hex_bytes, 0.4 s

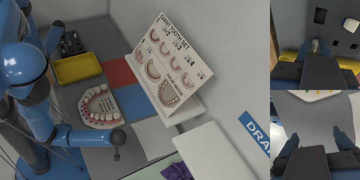R -2 1114 466, -12 93 34, 94 0 33, 94. L -389 1208 1168, 0 100 0, 90 0 43, 31. Base. Camera 1252, 9 81 58, 99 -10 0

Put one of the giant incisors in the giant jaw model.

800800800800800800000800800800800800800FE9800800800
